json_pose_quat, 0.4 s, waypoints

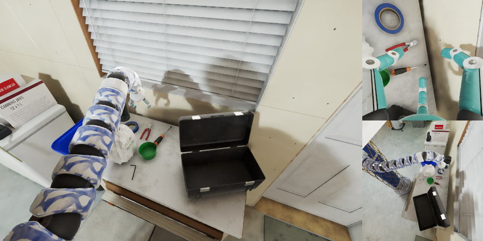R 1043 20 266, 41 16 -90, 73 -64 22, 80, tips 0 -48 147, 42 24 147, -42 24 147. Camera 396 -501 864, 68 27 -69, 37 -93 0
{"arm": {"position": [1.043, 0.020, 0.266], "rotation": [0.017, 0.878, 0.421, 0.224], "gripper": 0.080, "thumb": [0.000, -0.048, 0.147], "index": [0.042, 0.024, 0.147], "middle": [-0.042, 0.024, 0.147]}}

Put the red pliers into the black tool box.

{"arm": {"position": [1.042, 0.020, 0.158], "rotation": [0.018, 0.878, 0.422, 0.225], "gripper": 0.081, "middle": [-0.042, 0.025, 0.147]}}
